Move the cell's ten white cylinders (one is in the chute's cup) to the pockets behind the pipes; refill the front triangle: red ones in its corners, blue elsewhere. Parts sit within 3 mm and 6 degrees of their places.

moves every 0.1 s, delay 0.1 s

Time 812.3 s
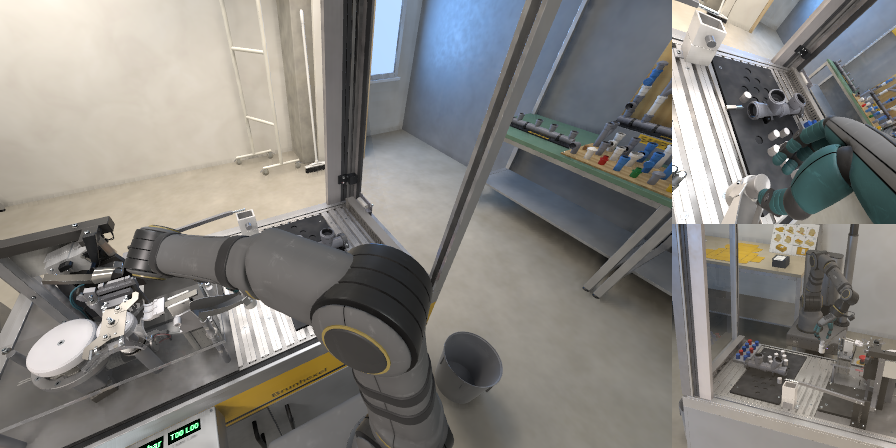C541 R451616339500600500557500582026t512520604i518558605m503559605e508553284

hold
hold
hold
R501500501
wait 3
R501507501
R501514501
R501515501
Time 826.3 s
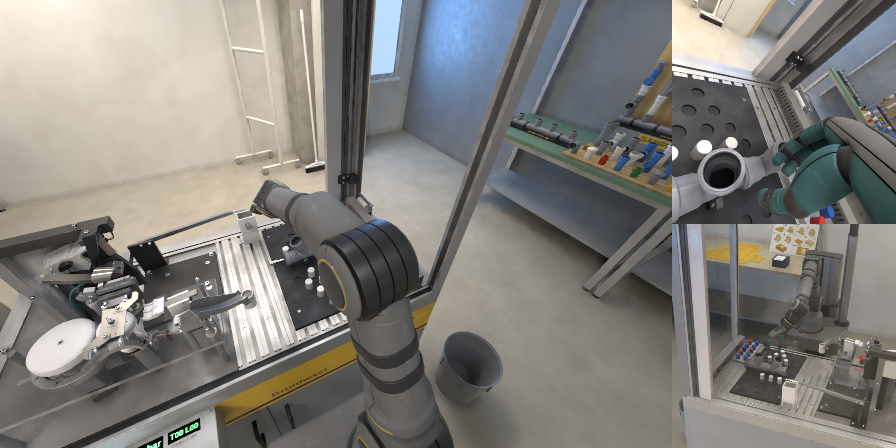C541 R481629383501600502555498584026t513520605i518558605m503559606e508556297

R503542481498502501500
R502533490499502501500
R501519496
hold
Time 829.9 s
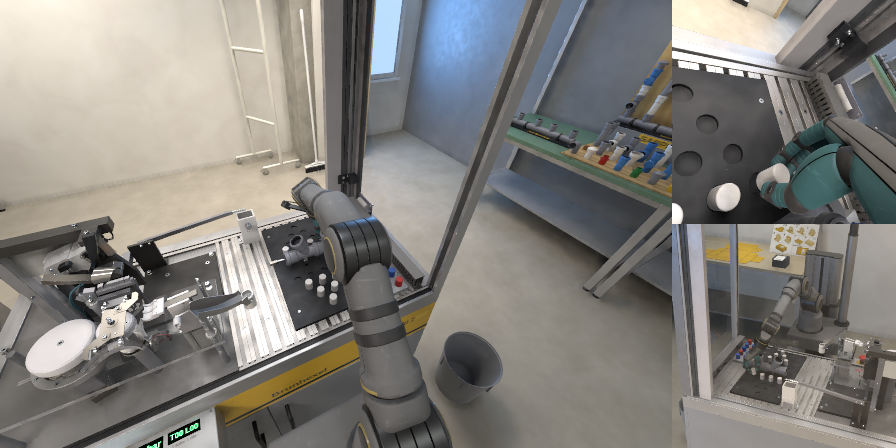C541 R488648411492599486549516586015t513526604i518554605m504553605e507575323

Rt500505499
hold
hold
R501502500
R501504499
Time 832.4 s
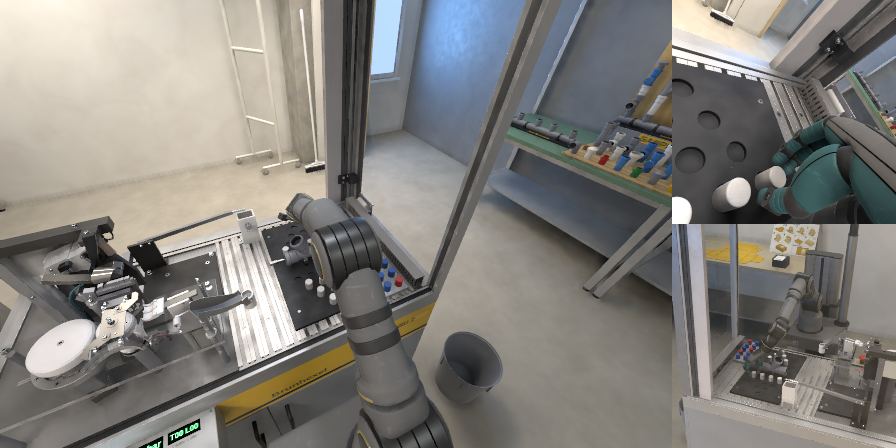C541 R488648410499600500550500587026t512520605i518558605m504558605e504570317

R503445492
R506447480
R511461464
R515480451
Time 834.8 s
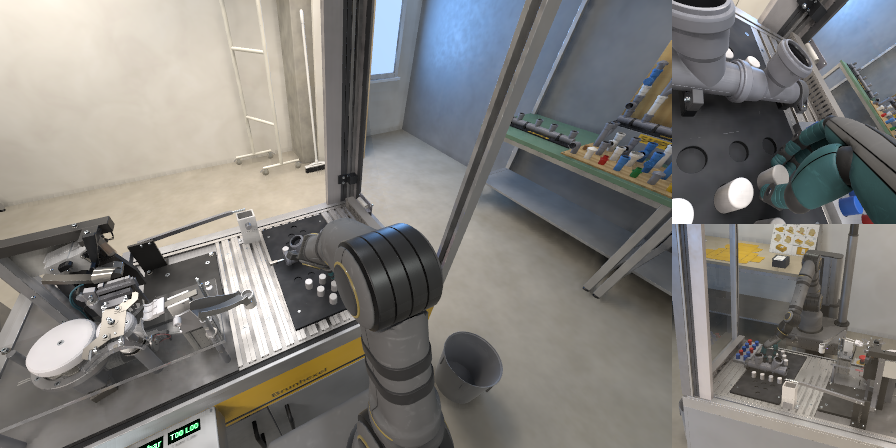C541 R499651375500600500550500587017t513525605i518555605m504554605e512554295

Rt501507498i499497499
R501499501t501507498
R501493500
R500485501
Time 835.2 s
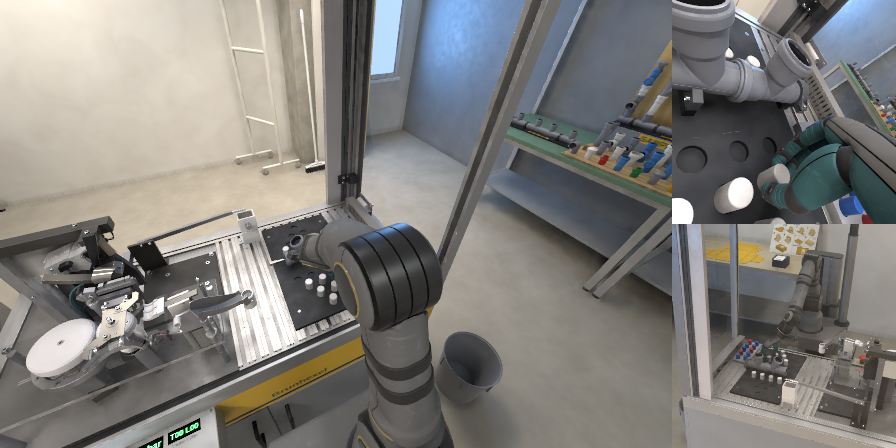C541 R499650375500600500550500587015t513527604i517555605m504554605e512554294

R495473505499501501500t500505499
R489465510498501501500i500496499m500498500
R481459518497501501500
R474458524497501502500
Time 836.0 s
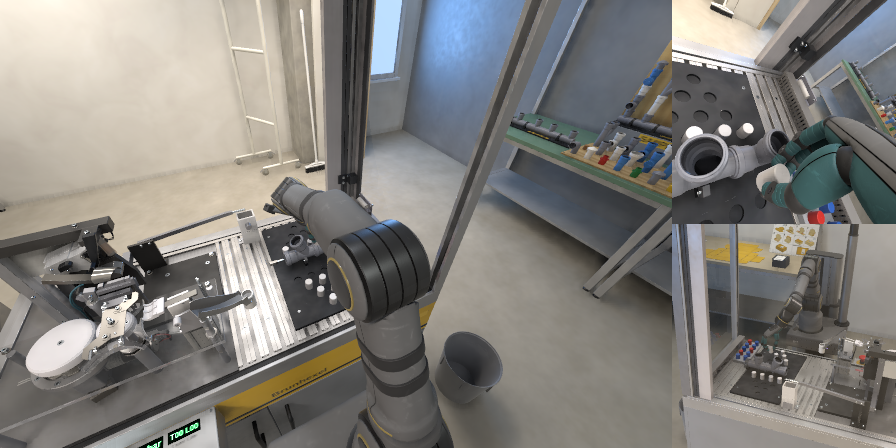C541 R481623391496600493553508584015t513527604i518554605m504554605e508557301

R460490536498502502500
R462506535498501502500
R467526531498501502500
R473540525498502502500
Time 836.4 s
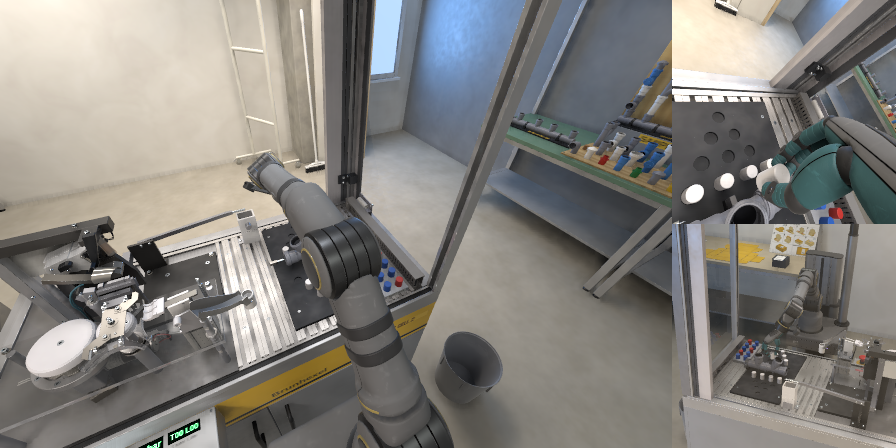C541 R469625401494599490554511583015t513527604i518554605m504554605e499570315

R479549520498502502500
R484551516498502503500
R490543510
R496532505
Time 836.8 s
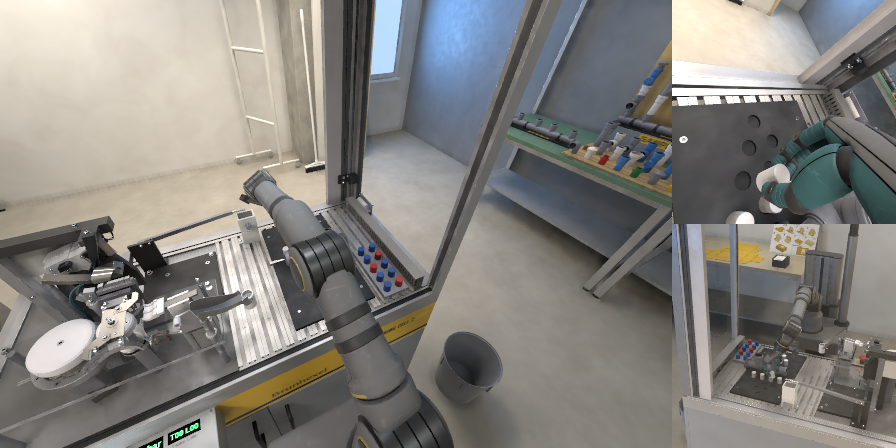C541 R462645407491599487556516581015t513527604i518554605m504554605e493584323

R499518502
hold
hold
R501499500
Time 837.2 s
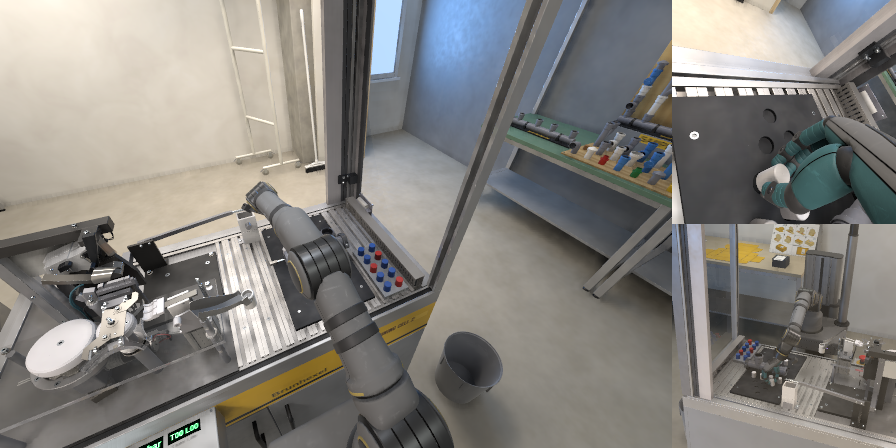C541 R461648408491599487556515581015t513527604i518554605m504554605e493586324

hold
hold
R500501499501500498500
R499503499502500495500
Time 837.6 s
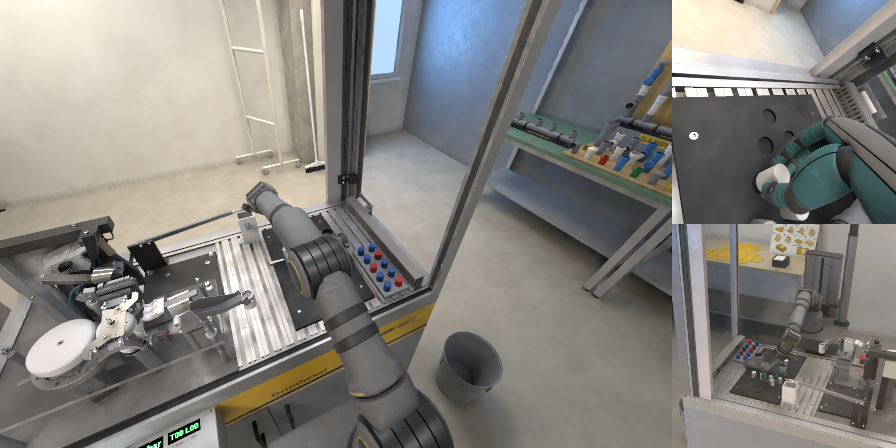C541 R461648408492599488556515581015t513527604i518554605m504554605e493586324

R499504499
R500503500
R502501501
R502501502
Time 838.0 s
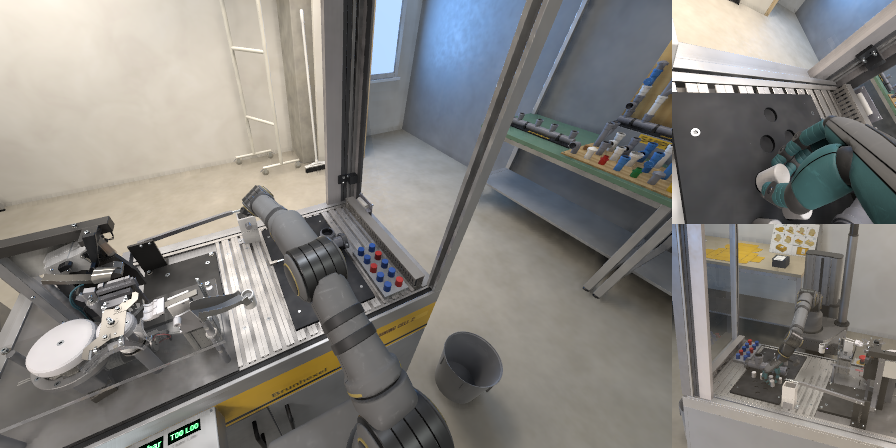C541 R461650408496599489557511582015t513527604i518554605m504554605e491586324

R502501502
R501502501501500499500t499505499m500498499
R500502498506500496500e498494495
R498503496510500493500t499504499i500498499
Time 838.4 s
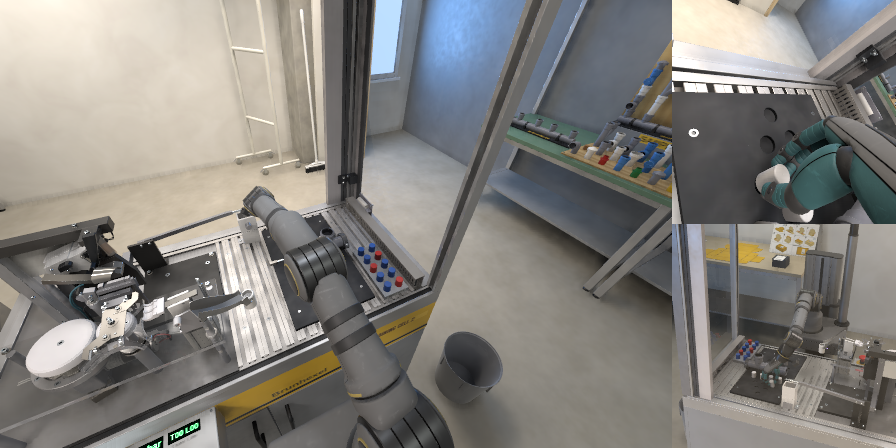C541 R462650408497600492557508582015t512526604i518554605m504553605e491586323

R498502496510500493500t500502500i500499500m500499500
R499501498507500495500t501500500i500501500m500501500
R500500499504500497500t501499499i500502500m500502500
Rt501498499i500503500m500503500
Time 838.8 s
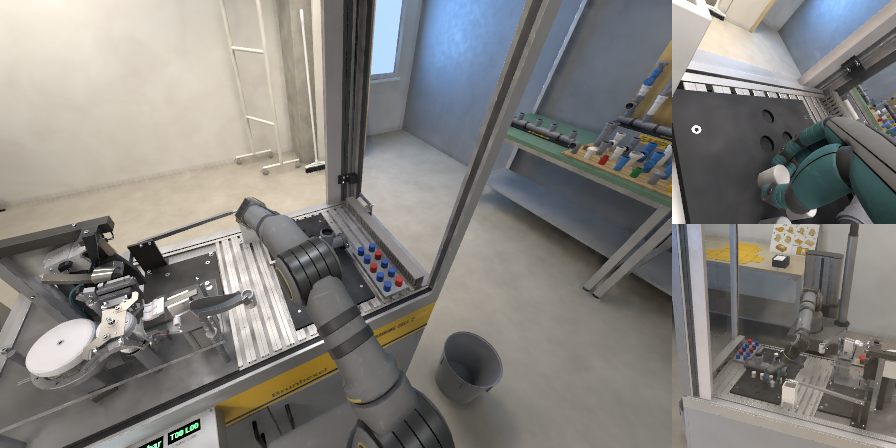C541 R461651407505600502557496582018t512525604i518556605m504555605e489584320

Rt500498500i500503500m500503500
Rt500496500i500503500m500503500
Ri500501500
R501498501t500497500
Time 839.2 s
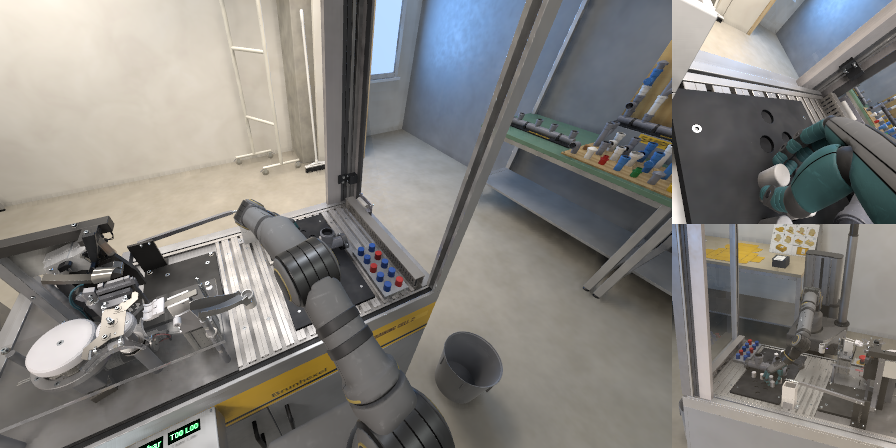C541 R461651407505600502557495582025t512521604i518558605m504558605e488584320

R501491500
R501481500
R503466496500499501500
R507455492i500501500
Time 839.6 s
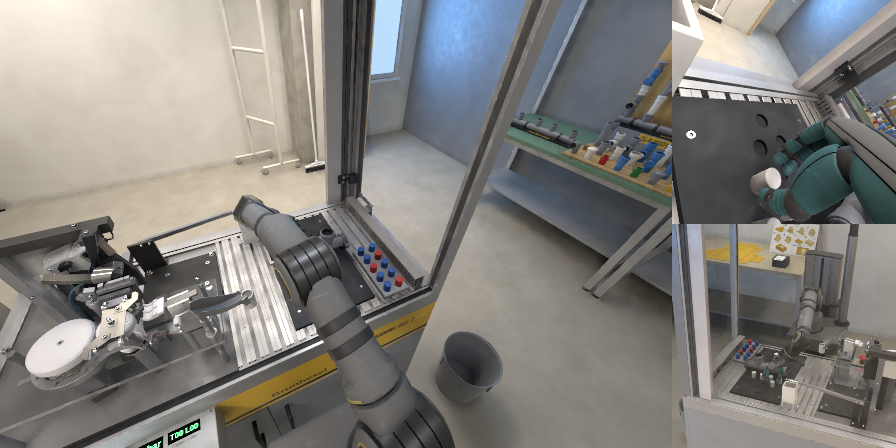C541 R461645407505600502557496582026t512520604i518558605m504558605e490581319

R515451483499498501500
R522455474499498501500
R528465465499498501500
R532476459499498501500
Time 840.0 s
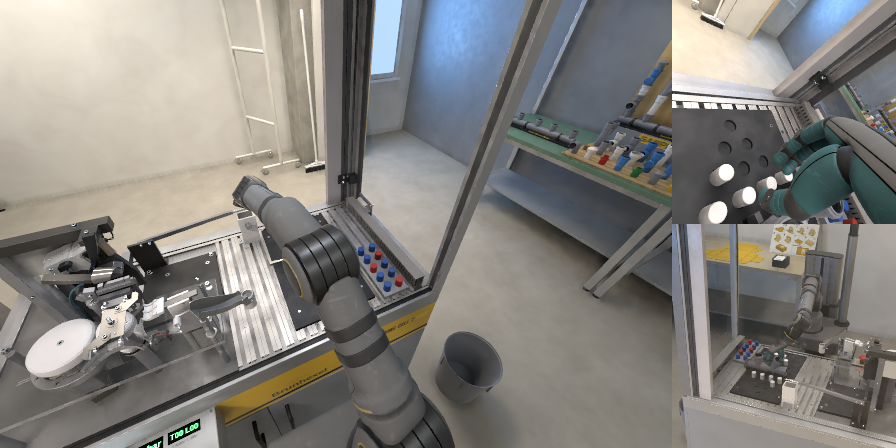C541 R468628398503600502554497584026t512520604i518559605m504558605e497567309

R535489456499498501500
R536499455498498501500
R535511456498498501500
R533521459
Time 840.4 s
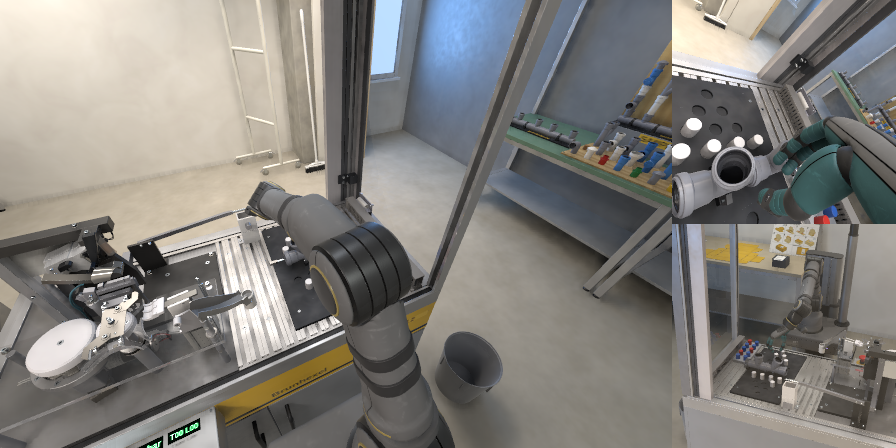C541 R482628380501600501552498586026t512520604i518559605m504558605e508555294

R528534466499498501500
R522541474
R513539484498498501500
R506531492
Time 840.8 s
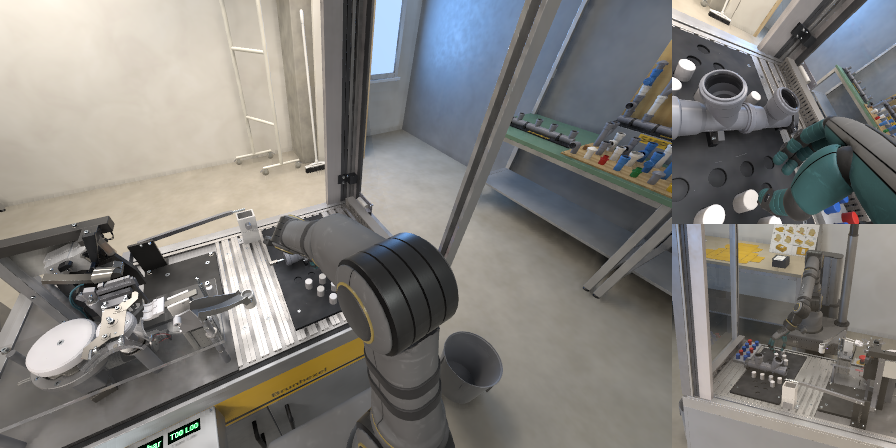C541 R489640371500600501550499587026t512520604i518559605m504558605e512553289

R502519498
hold
hold
hold
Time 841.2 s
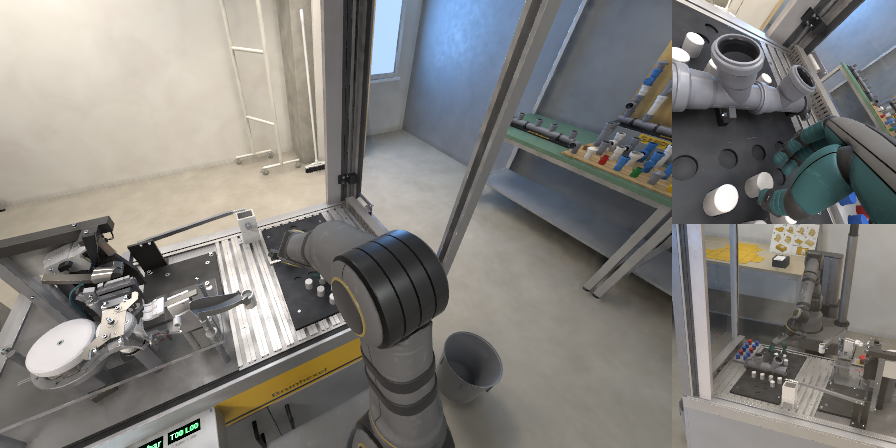C541 R490645370500600500550500587026t512520604i518559605m504558605e511553290

R500507500
R500514500
R500516501
R501512501t500502500i500498500m500498500
R501507501t500504500i500496500m500496500
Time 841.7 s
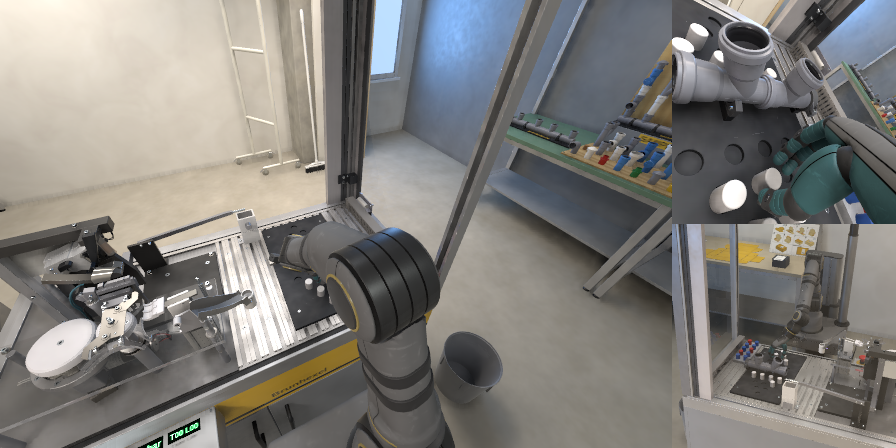C541 R490649370500600499550501587026t512520604i518559605m504558605e509554293

R500504500
R500502500t500504500i500496500m500496500
Rt501500500i499500500m500501500
Rt501505499i500497500m500499500
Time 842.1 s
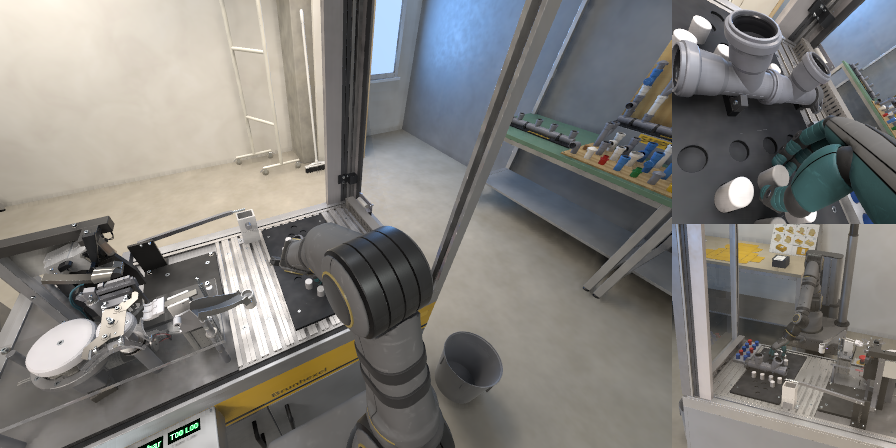C541 R490651370500600500550500587018t512524604i518555605m504554605e509554293

R501499501t501505499i500497499
R501493501t500505499m500498500
R500484501t500505499i500496499m500498500
R499472502
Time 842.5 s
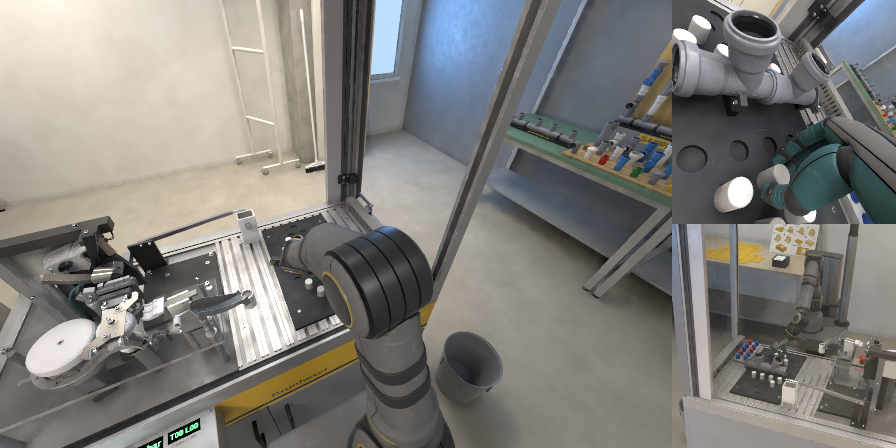C541 R490649370500600500550500587016t513526604i518554605m504553605e510554292

R498462506499500501500m500498499
R495455513497500501500
R491452521497500502500
R486457531497500502500t501505499
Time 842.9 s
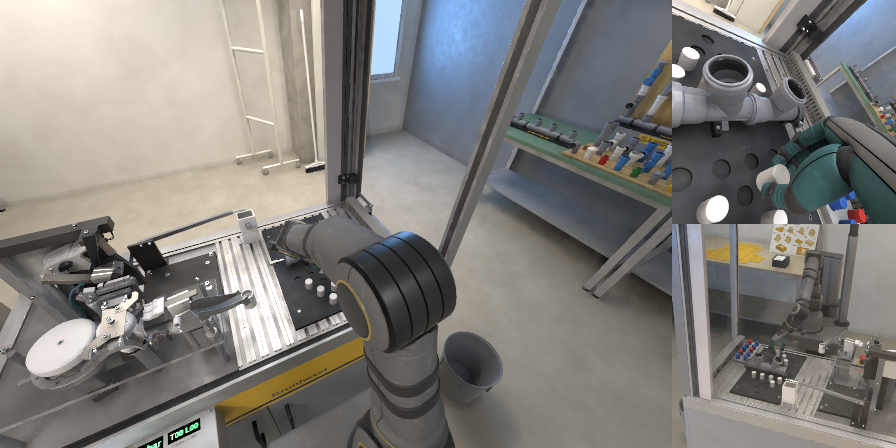C541 R489635373499600498550503587015t513526604i518554605m504553605e513553289

R482465539497500502500
R480477547497500501500
R478488551497500501500
R477501552497500502500
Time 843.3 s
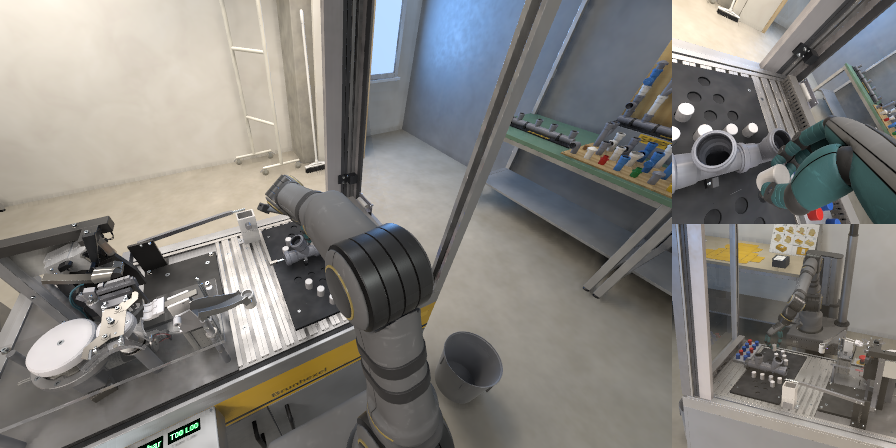C541 R481623390497600493550508586015t513526604i518554605m504553605e506558301

R477512551498500502500
R480524547498500502500
R482535540498500502500
R488544529498500502500
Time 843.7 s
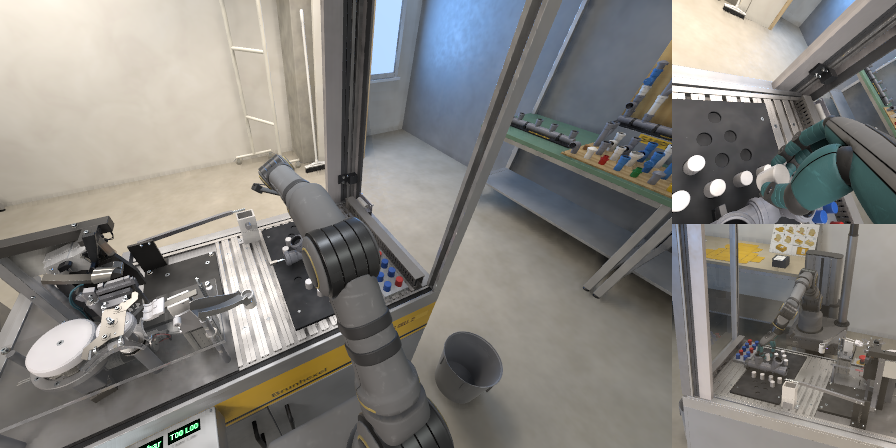C541 R474628406495599489549512586015t513526604i518554605m504553605e499574318

R493549518499500502500
R497543509499500502500
R499533504
R500518501
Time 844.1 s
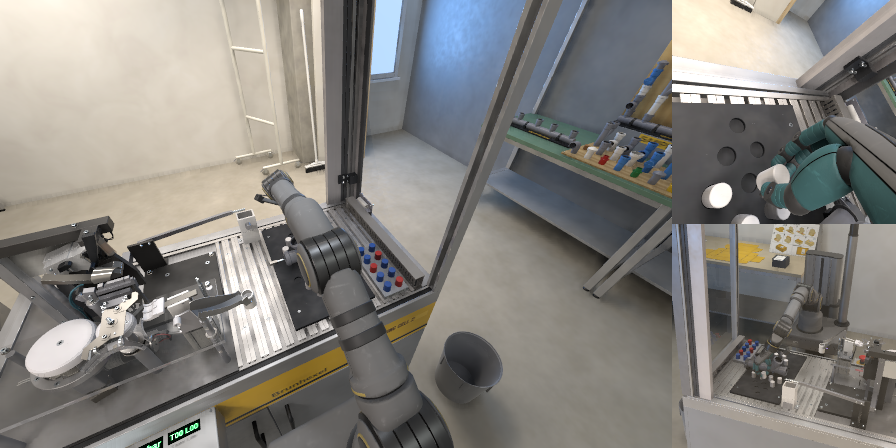C541 R470646412493599486549516586015t513526604i518554605m504553605e497583325

R501507500
hold
hold
hold
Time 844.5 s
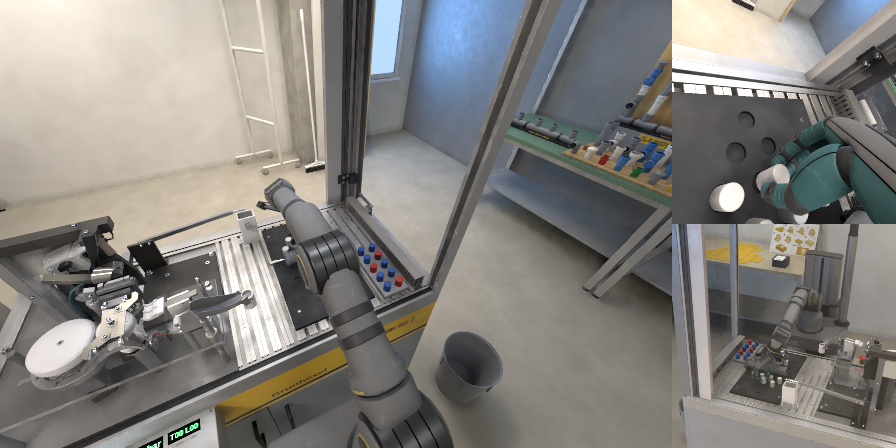C541 R471648412492599486549516586015t513526604i518554605m504553605e496583325

R501502499499500501500
R501504499
R501504500
R500503500
R501502501
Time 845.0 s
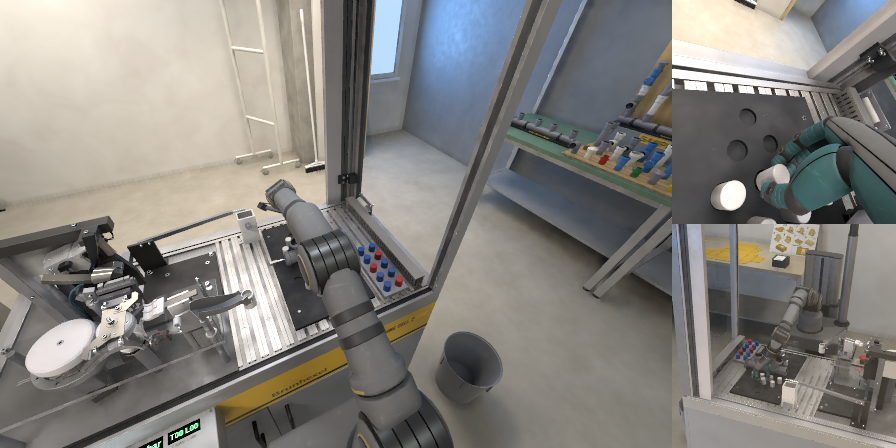C541 R471650412492599486549517586015t513526604i518554605m504553605e497584325

R502501502
R502501502
R501502501501500500500
R499503499506500497500
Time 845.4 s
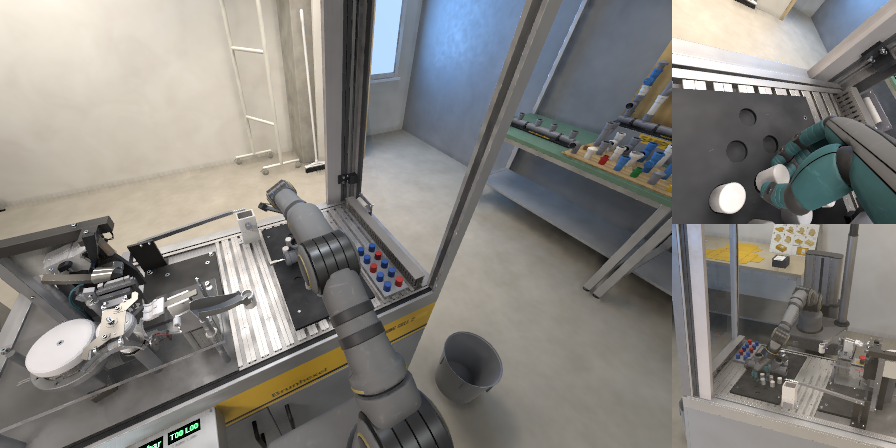C541 R471650412492599486549517586015t513526604i518554605m504553605e497584325

R498502497511500494500t500504499m500499500
R498501496511500494500t500502500i500499500
R499500497508500496500t500499500i500501500m500501500
Rt500499500i500502500m500502500
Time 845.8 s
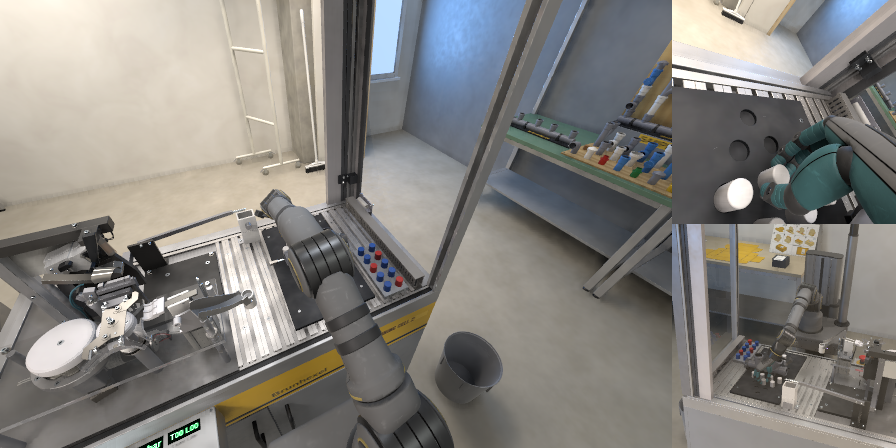C541 R470651412498600499550502587017t513525604i518554605m503553605e493580321

Rt500498500i500502500m500503500
Rt500498500i500503500m500503500
Rt500497500m500503500
Ri500502500m500503500
Rt500498500
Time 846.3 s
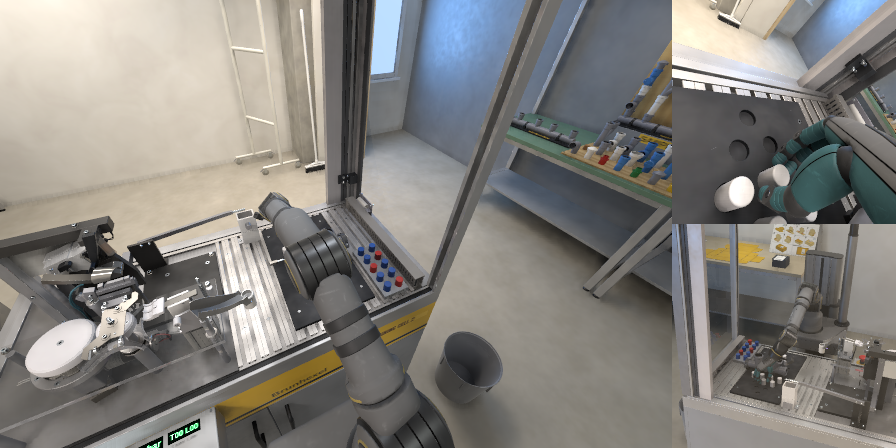C541 R470651412498600499550502587025t513521604i518558605m503558605e493580320

Ri500501500
R501495500t500499500
R501486500
R501472498e507489496
R502458494500501499500e508484492
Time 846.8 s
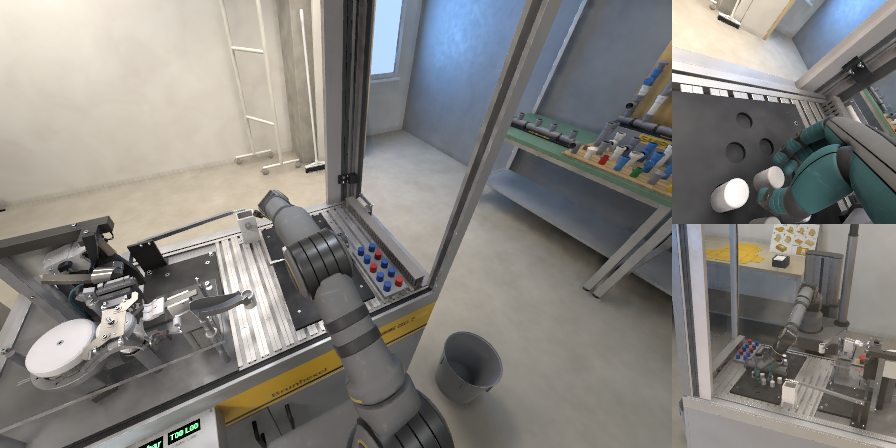C541 R470646411498600499550502587026t513521604i518558605m503558605e494578319

R504450486500502499500e510476485
R506449476
R508456465500502500500
R510466456500502500500
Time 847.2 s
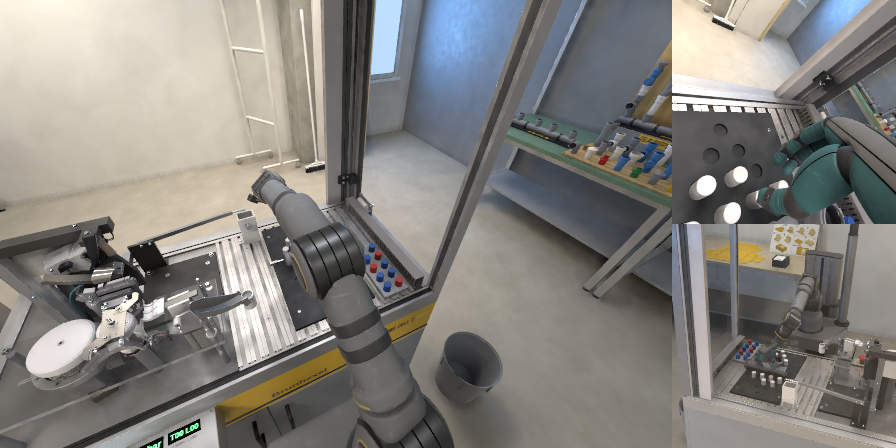C541 R473627401499600500552501586026t513521604i518558605m503558605e498568311

R512480449500503500500
R513494445
R513509445499503499500
R512523449
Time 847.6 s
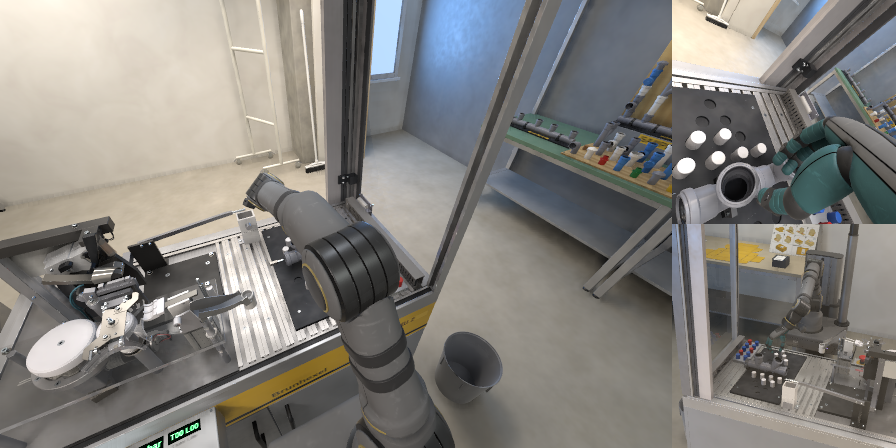C541 R477626382499600500554500584026t513521604i518558605m503558605e505556296

R511535455499502499500
R510542460499502499500
R508541469499502500500
R505535481499502500500
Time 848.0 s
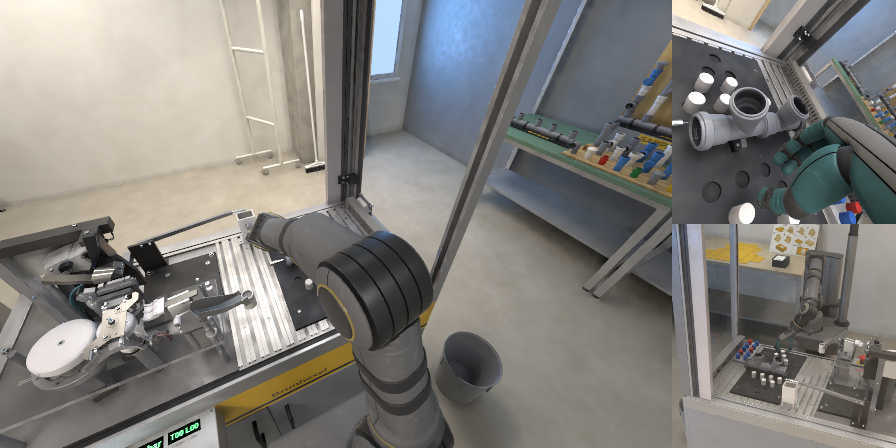C541 R480640368500600500556500583026t513521604i518558605m503558605e508554290

R503525491
R501513497
hold
hold
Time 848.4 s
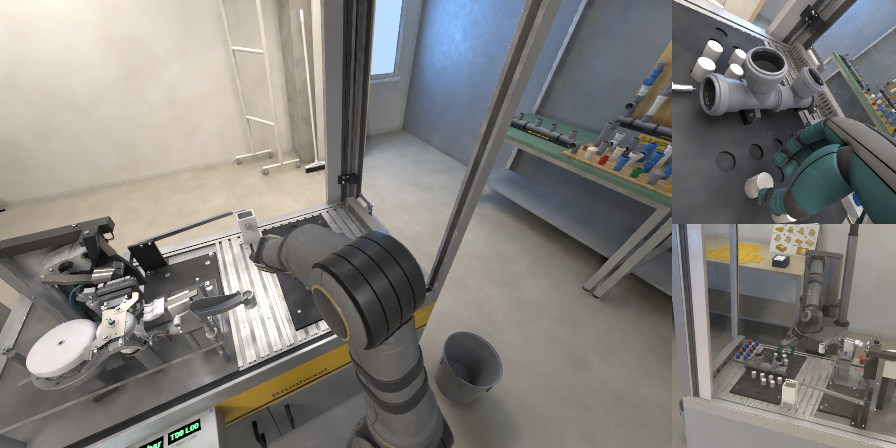C541 R481645366500600500557500582026t513521604i518558605m503558605e507554291

hold
R500507500
R501514500
R501516500
R500512501t500503500i500498500m500498500
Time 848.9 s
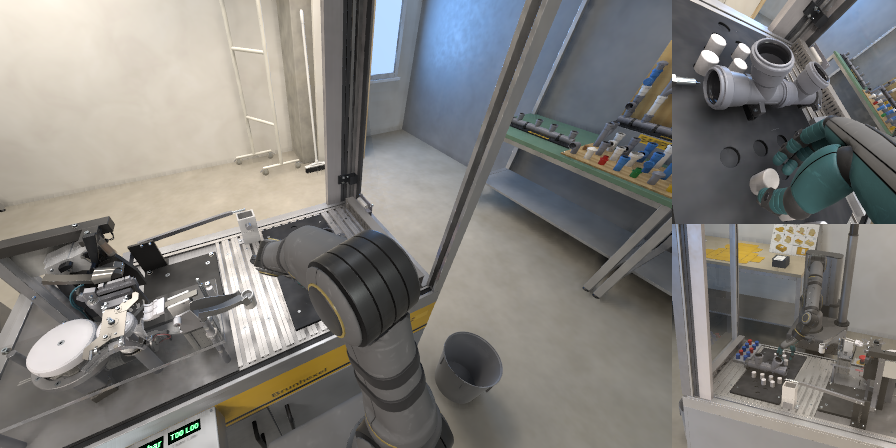C541 R481649366500600499557501582026t513521604i518558605m503558605e505555292

R500507501t500505500i500496500m500496500
R500504500i500496500
Rt499500500i500499500m500501500
Rt500504499i500497499m500499500
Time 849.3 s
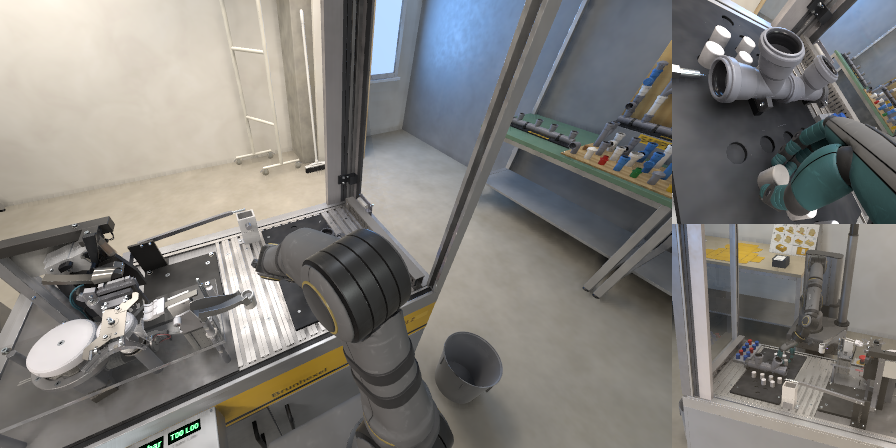C541 R481651366500600500557500582018t513524604i518555605m503555605e504556293

R501500501t500506498i500496499m500498499
R501499501
R501493501t500504499m500499500
R500484501
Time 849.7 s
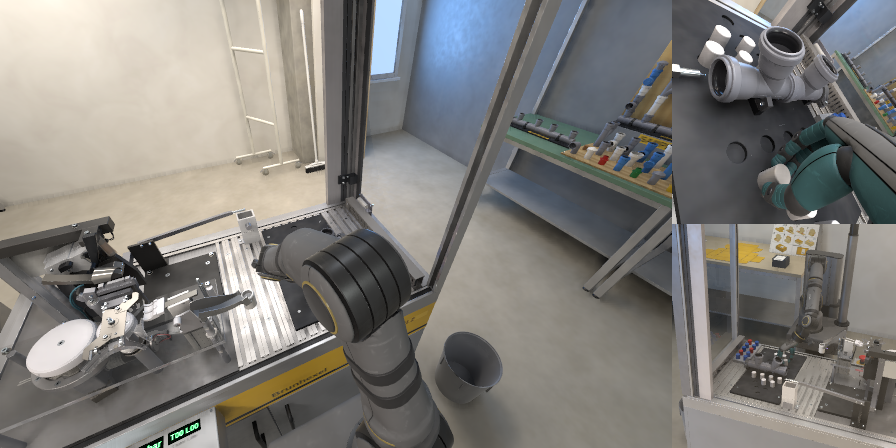C541 R481650366500600500557500582016t512527604i518554605m503554605e505555293

R500472503
R500463506499499501500t501503500
R500455515498498502500m500499500
R500453524497498502500
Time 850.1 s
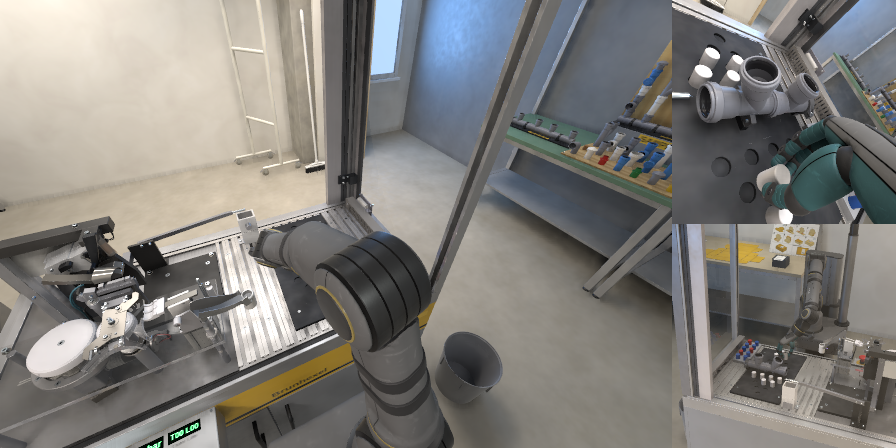C541 R481638368499600499556502583016t513526604i518554605m503554605e509553289

R500457536497498502500
R500465544497498501500t501505499m500498500
R500477552497498502500
R500488555497498502500i499496499m500498499
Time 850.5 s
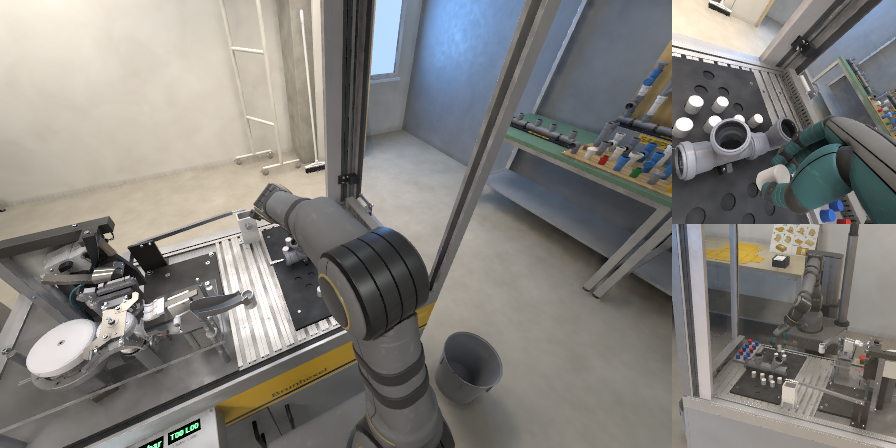C541 R480624383497600494554507584015t513527604i518554605m503554605e507556296

R500504556497498502500t500506498i499495499m500498499
R500517554498498502500
R500529550498498502500
R500536545498498502500
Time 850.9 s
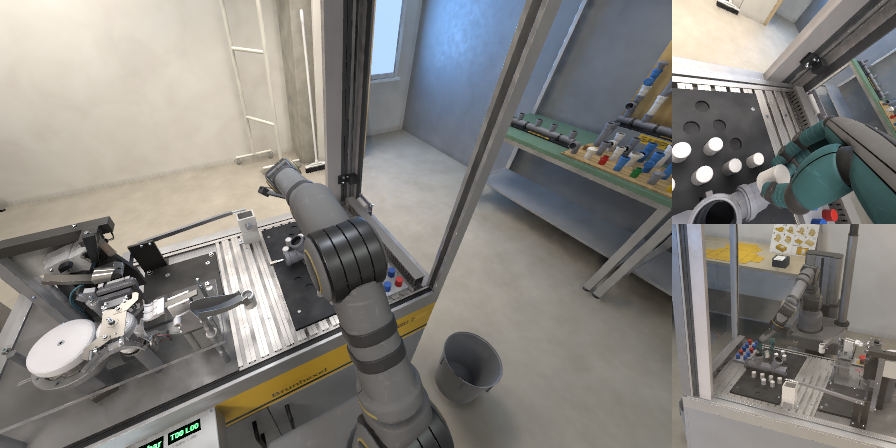C541 R480630405494599489551512585015t513527604i517553605m503553605e501567312

R499542539498498502500
R499545533499499502500
R500540522499499502500
R500532512
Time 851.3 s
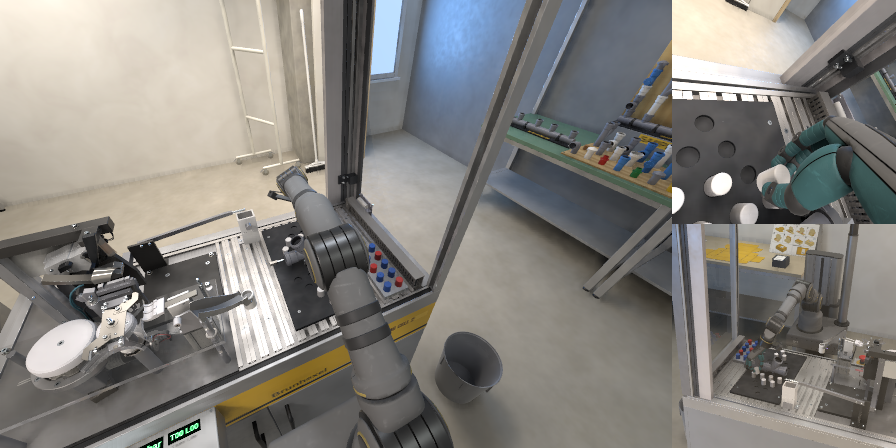C541 R480644415493599486550515585015t512527604i517553605m503553605e500582325

R500518504
Rt501503499i500497499
hold
hold
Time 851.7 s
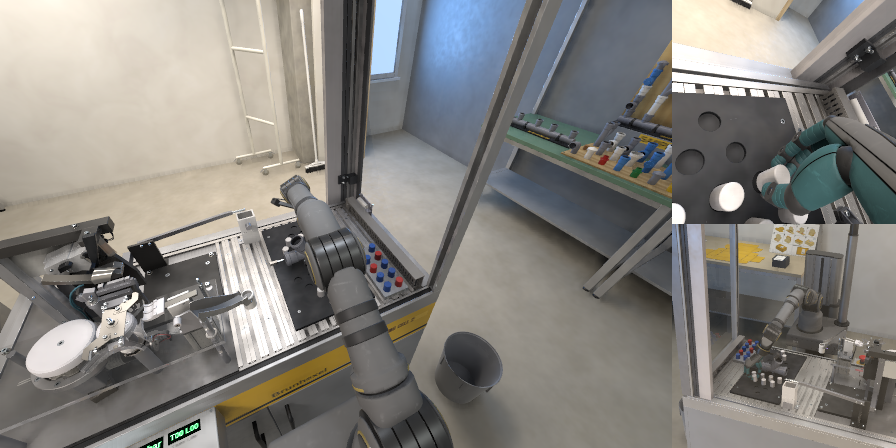C541 R480648416492599486549516586015t513526604i518553605m503553605e499584326

Rm500499500
hold
R501500500
R500501500500500499500
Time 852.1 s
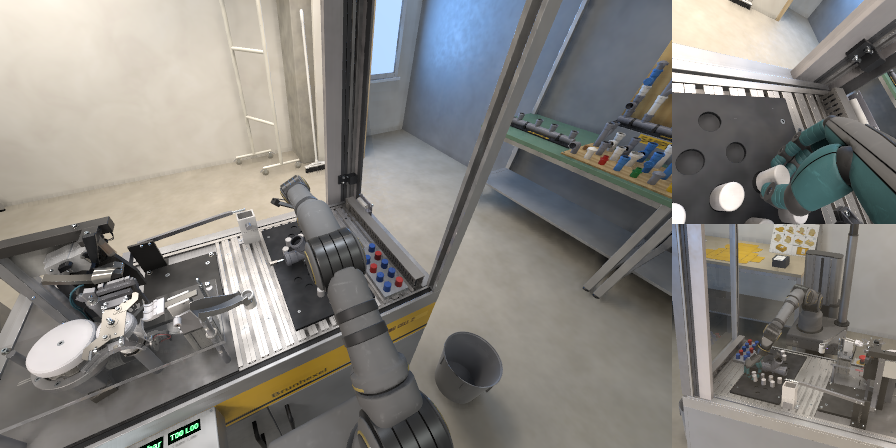C541 R480648416492599487549516586015t513526604i518553605m503553605e499584326

R500503500500499497500
R499504500499499497500
R500504500
R501503501
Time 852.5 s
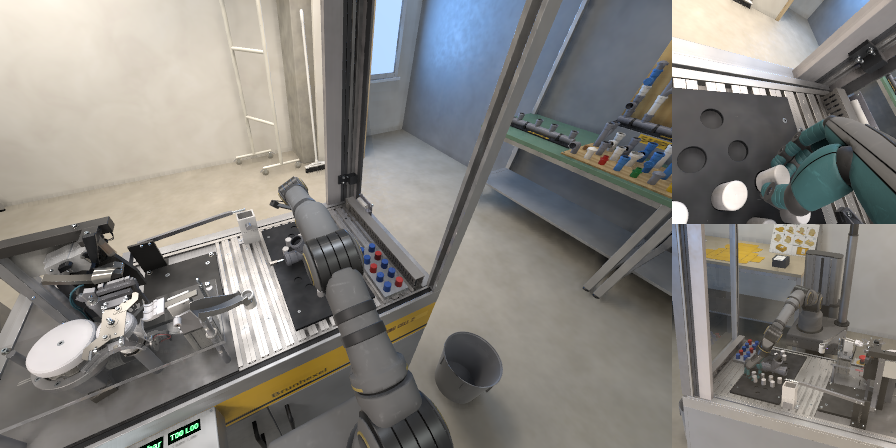C541 R480650416495599486549515586015t513526604i518553605m503553605e498585327

R502502502
R502501502
R501501502
R500502500504500498500
